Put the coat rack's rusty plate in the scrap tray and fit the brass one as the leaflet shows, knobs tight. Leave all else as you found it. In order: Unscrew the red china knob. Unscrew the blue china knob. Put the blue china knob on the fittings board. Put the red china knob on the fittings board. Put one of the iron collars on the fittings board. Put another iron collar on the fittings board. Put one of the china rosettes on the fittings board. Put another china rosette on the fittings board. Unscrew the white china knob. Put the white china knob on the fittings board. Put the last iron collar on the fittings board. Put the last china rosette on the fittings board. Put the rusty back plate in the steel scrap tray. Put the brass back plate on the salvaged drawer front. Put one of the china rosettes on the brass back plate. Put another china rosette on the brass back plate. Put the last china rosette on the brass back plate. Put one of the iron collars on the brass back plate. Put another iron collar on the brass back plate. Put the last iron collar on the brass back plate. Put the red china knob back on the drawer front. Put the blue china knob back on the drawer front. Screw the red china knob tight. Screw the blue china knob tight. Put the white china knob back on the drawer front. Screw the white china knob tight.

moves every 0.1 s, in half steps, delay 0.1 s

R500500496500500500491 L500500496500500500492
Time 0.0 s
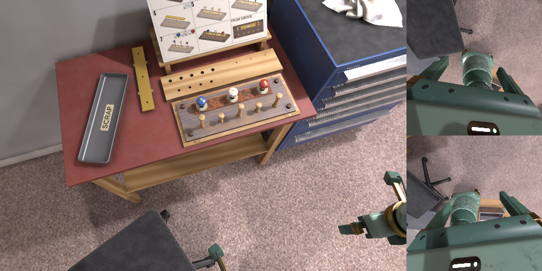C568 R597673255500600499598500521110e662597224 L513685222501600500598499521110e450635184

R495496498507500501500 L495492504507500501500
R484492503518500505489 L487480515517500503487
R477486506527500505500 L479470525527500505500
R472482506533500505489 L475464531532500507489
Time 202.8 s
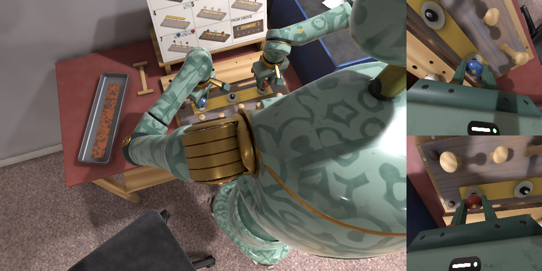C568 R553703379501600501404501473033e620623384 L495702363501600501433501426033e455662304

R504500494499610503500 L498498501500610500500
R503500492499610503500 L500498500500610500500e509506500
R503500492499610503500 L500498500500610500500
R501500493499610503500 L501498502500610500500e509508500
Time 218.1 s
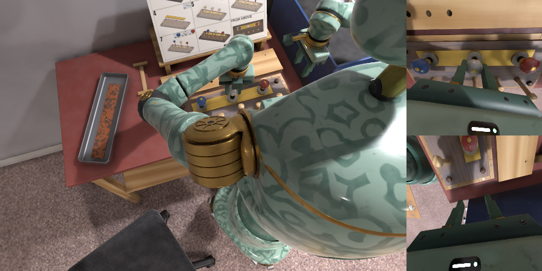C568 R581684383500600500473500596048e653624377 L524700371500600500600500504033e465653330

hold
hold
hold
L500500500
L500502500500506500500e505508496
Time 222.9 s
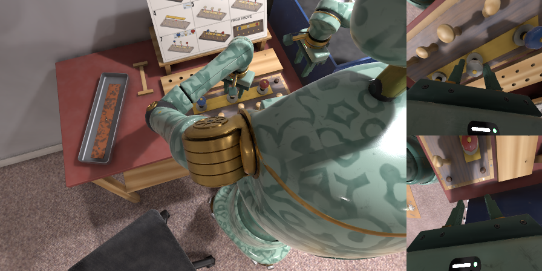C568 R581684383500600500473500596048e653624377 L524702371500600500406500534043e468659326

L499500498501392502500e496496502
L500498500501392502500
L502498499500390500500
L500500500500390500500e496496502
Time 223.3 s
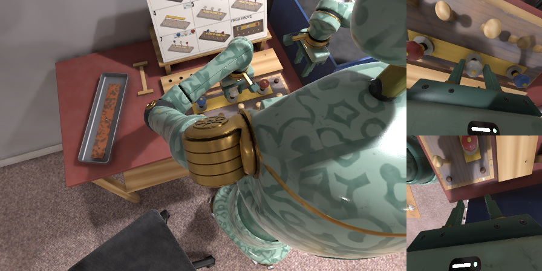C568 R581684383500600500473500596048e653624377 L524702371500600500411500455043e468658327

L500500500500392500500
L500500500501392502500
L499498498501390502500e499496503
L499498498500390500500
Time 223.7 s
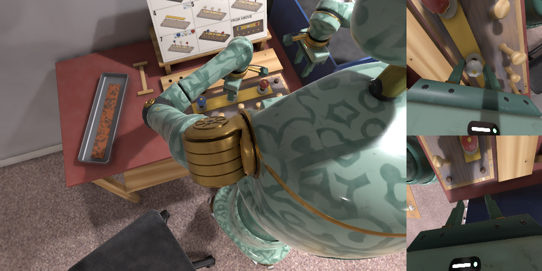C568 R581684383500600500473500596048e653624377 L524702371500600500472500404043e467656328

L499500498500392500500
L500500500501392502500e497496503
L502498499501392502500
L502498499500390500500
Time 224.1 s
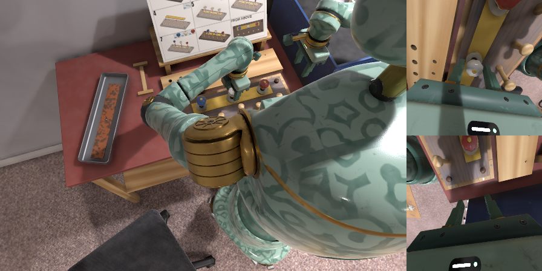C568 R581684383500600500473500596048e653624377 L524702371500600500551500414043e466656328

L500498500502390499500e496496502
L499500498502392499500
L499500498500392500500
L500498500500390500500e500496504
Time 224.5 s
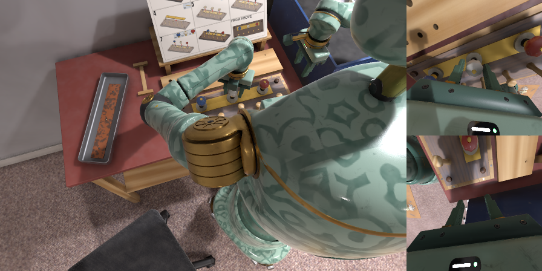C568 R581684383500600500473500596048e653624377 L524702371500600501595500468043e465654329

L500498500501390502500
L500500500501392502500
L500500500500392500500e498496501
L499500498502398499500
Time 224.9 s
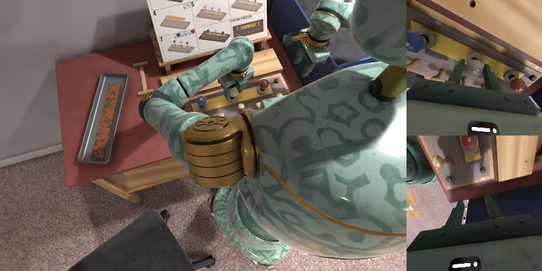C568 R581684383500600500473500596048e653624377 L524702371499600500583501556043e465653330

L501498497502436499500
L500498500500476500500
hold
L500500500500502500460
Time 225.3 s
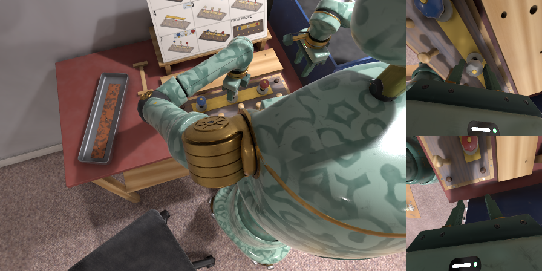C568 R581684382500600500473500596048e653624377 L524702371500600500546500589043e465652330

L501500497500502500460
L501498497500500500466
hold
L501498497500508500500
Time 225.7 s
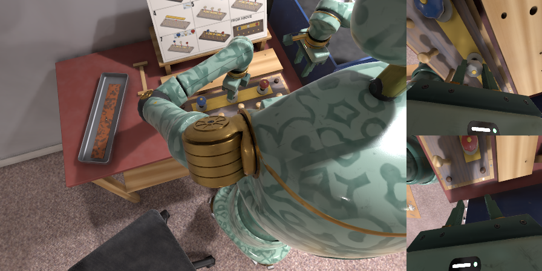C568 R581684383500600500473500596048e653624377 L524702371500600500546500589033e465652330

L501500497500546500500
L501500497500588500500e503508497
L501500497499608498500
L501500497499610498500
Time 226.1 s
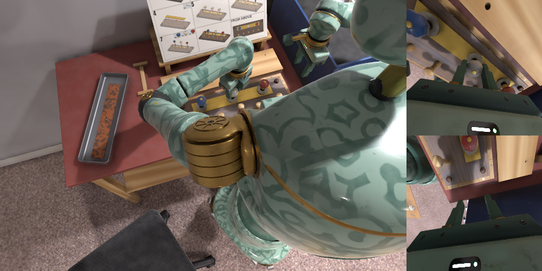C568 R581684383500600500473500596048e653624377 L524702371499600500579500561033e465653330

L501500497497610499500e505508496
L501500497497610499500
L501500497497612499500
L501500497497612499500e505506496
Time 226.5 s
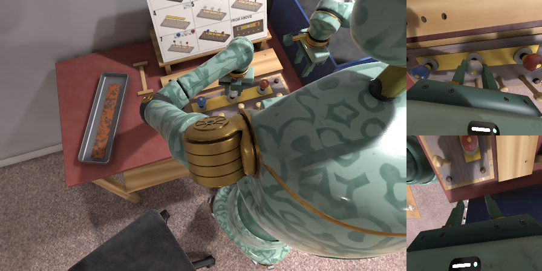C568 R581684383500600500473500596048e653624377 L524702371500600501599500484033e465654329

L499500498497610499500
L499500498497610499500
L499500498497610499500e503506497
L499500498497610499500
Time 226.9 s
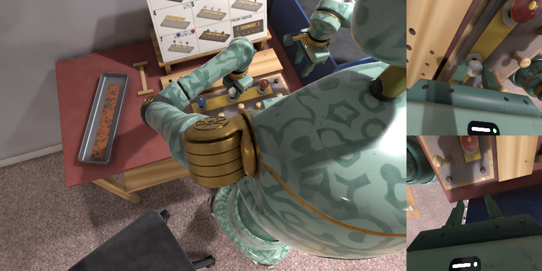C568 R581684383500600500473500596048e653624377 L524702371500600501555501416033e466655328

L499500498497610499500
L499500498497610499500e505506497
L499500498498610501500
L499500498498610501500
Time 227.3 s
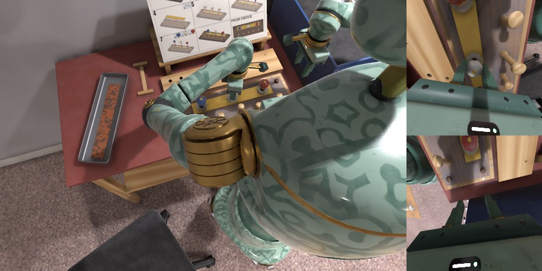C568 R581684382500600500473500596048e653624377 L524702371500600501486501401033e467657327

L499500498496610502500e506504499
L499500498496610502500
L499500498498610501500
L499500498498610501500e507504501
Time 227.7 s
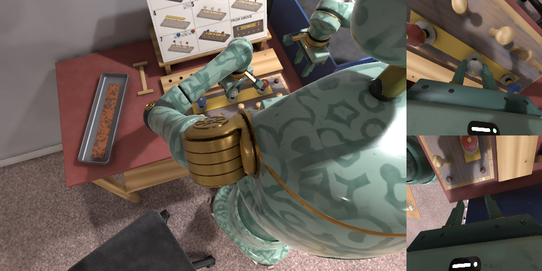C568 R581684383500600500473500596048e653624377 L524702371501600501418501443033e467658326

L499500498498610501500
L500500500498610501500
L500500500498612501500e509504500
L500500500498610501500
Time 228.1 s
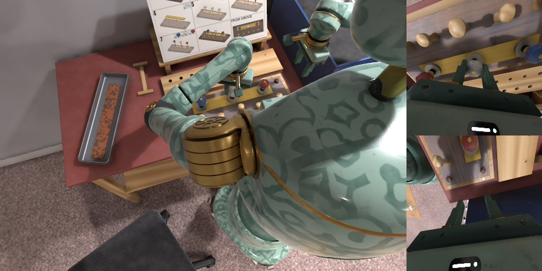C568 R581684382500600500473500596048e653624377 L524702371501600500402501521033e468659326

L502500499498610501500
L502500499498610501500e508506498
L502500499500610500500
L502500499500602500500
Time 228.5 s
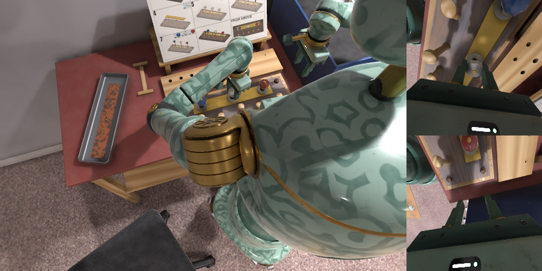C568 R581684383500600500473500596048e653624377 L524702371500600500458500591033e469660326

L502500499500564500500
L502498499500524500500
hold
hold
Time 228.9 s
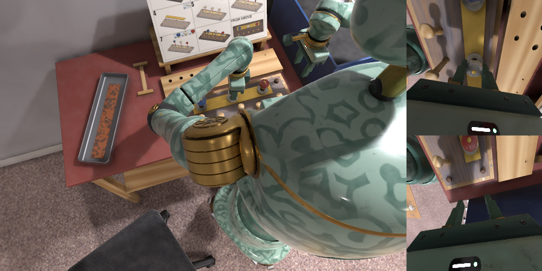C568 R581684383500600500473500596048e653624377 L524702371500600500496500600033e470660325

L502498499500496500510
L502498499500484500500
L501500497500448500500e502502499
L499500498501412502500
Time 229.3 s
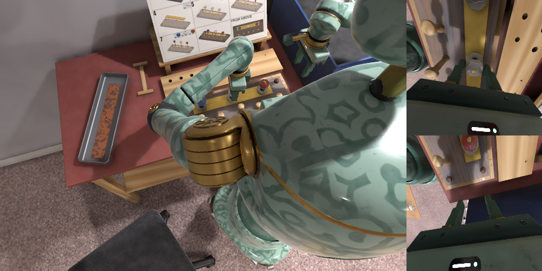C568 R581684383500600500473500596048e653624377 L524702371500600500487500599043e470660326

L500500500501394502500
L500498500500390500500e496496502
L500498500500390500500
L499500498501390502500
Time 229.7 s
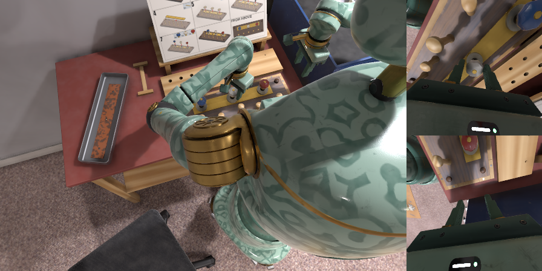C568 R581684383500600500473500596048e653624377 L524702371500600499421501561043e469659326

L500500500501390502500e496496502
L500498500503392501500
L502498499502392499500
L499500498500390500500e496498502
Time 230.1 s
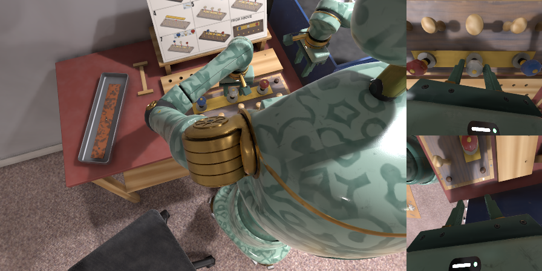C568 R581684383500600500473500596048e653624377 L524702371500600500401500484043e468658327

L499500498500390500500
L500500500501390502500
L500498500501390502500e498494505
L499500498500392500500
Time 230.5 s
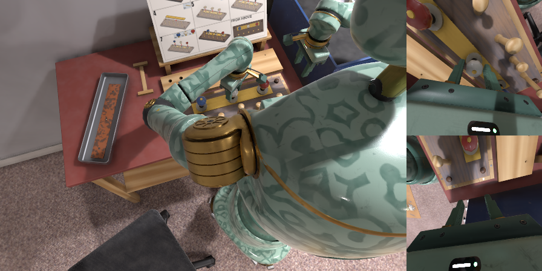C568 R581684383500600500473500596048e653624377 L524702371500600500445500417043e467657327

L500498500500392500500
L500498500500390500500e499496503
L500500500500390500500
L501500497500392500500
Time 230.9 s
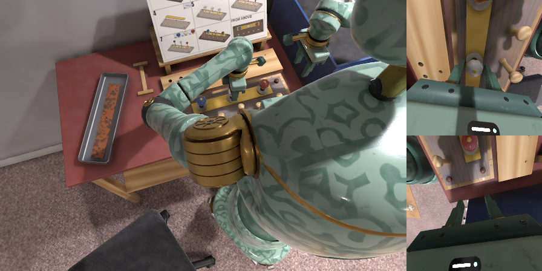C568 R581684383500600500473500596048e653624377 L524702371500600500523500403043e466656328

L499498498501392502500e499496503
L500498500501390502500
L500500500500390500500
L500500500500390500500
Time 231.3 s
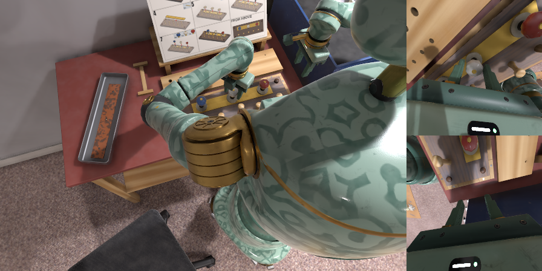C568 R581684383500600500473500596048e653624377 L524702371500600500581501441043e466655329

L500498500500390500500e499498503
L499498498500392500500
L501500497503392501500
L502500499503390501500e499496503
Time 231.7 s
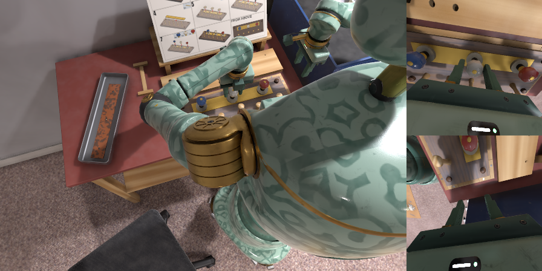C568 R581684383500600500473500596048e653624377 L524702371500600500596500529043e465654329

L500498500500390500500
L499498498500398500500
L500498500500436500500
L500500500
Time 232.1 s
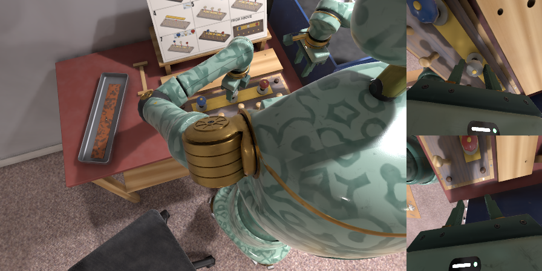C568 R581684383500600500473500596048e653624377 L524702371500600500550500587043e465653330

hold
L499500498500500500460
L499498498500500500460
L499498498500500500466
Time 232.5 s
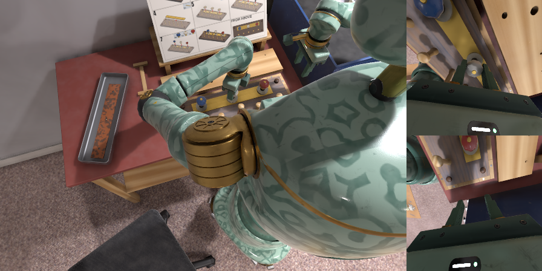C568 R581684383500600500473500596048e653624377 L524702371500600499546501589033e464652330

hold
L500498500500508500500
L502498499500546500500e505508496
L502498499500588500500
L499498498500606500500
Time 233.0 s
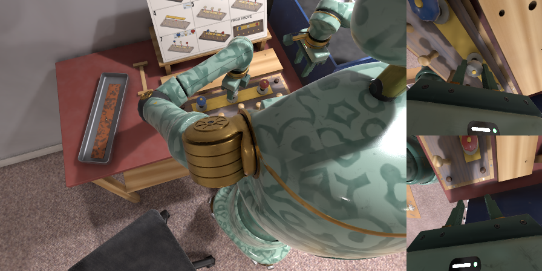C568 R581684383500600500473500596048e653624377 L524702371500600500558500581033e465653330

L499498498500610500500e503506497
L501498497499610498500
L501498497499610498500
L501498497497610499500e505506496
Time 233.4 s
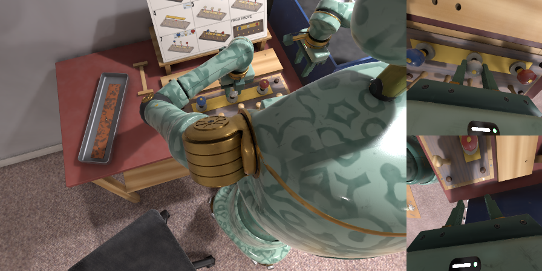C568 R581684383500600500473500596048e653624377 L524702371499600501599501514033e465654329

L501498497497610499500
L499498498497610499500
L499498498497610499500
L499498498497610499500e503508497
